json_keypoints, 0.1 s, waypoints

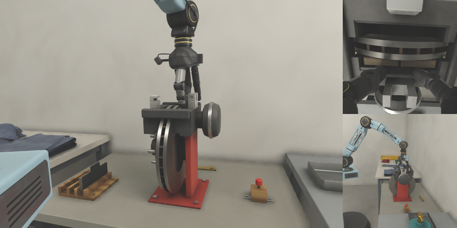R 592 -407 342, 0 0 -100, 92 -39 0, 44, tips 0 -35 175, 30 104 173, 0 32 178, -30 106 172. Base. Camera -198 -277 414, 98 -10 -15, -11 -99 -2
{"arm": {"points": [592.6, -406.8, 462.0, 563.0, -395.0, 342.0, 621.5, -419.9, 342.0], "thumb": [0.0, -34.8, 175.4], "index": [30.3, 103.8, 172.7], "middle": [0.0, 32.1, 177.7], "ring": [-30.3, 105.9, 171.7]}, "base": [0.0, 0.0, 0.000]}

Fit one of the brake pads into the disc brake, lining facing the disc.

{"arm": {"points": [593.5, -406.3, 462.2, 562.3, -393.8, 342.4, 623.1, -419.6, 342.1], "thumb": [0.0, -36.7, 175.5], "index": [30.3, 104.4, 173.0], "middle": [0.0, 33.1, 177.7], "ring": [-30.3, 105.9, 172.3]}}
